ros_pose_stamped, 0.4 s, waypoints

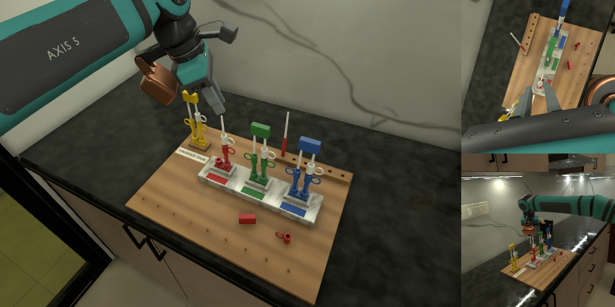R 726 -237 258, 9 -33 -94, -97 -25 0, 24. Camera 286 -381 587, 66 19 -72, 22 -97 -6
pose: {position: {x: 0.7264, y: -0.2366, z: 0.2576}, orientation: {x: 0.777, y: -0.604, z: 0.139, w: 0.107}}
gripper: {position: 0.0238}

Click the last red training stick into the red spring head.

pose: {position: {x: 0.7679, y: -0.3037, z: 0.2928}, orientation: {x: 0.780, y: -0.618, z: 0.073, w: 0.058}}
gripper: {position: 0.0158}
